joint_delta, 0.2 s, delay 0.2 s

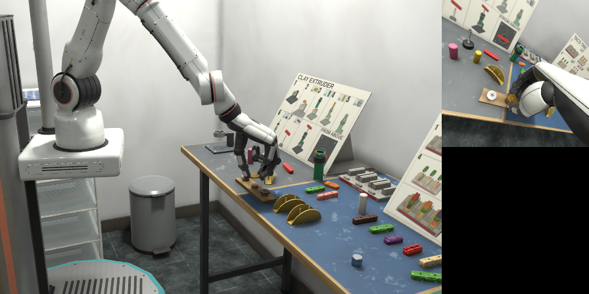R joints 34 19 118 56 26 -95, 577 -231 62, 0 1 -100, 100 0 0, 22, tips 21 46 177, 34 89 178, 9 88 178, -14 59 84, -31 58 77. Torso joints 466. Base. Camera 278 -1434 549, 15 94 -32, 99 -16 1

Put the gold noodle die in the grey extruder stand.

R500487496460511537485t501507498i500497499m500497499r500501498l500500500
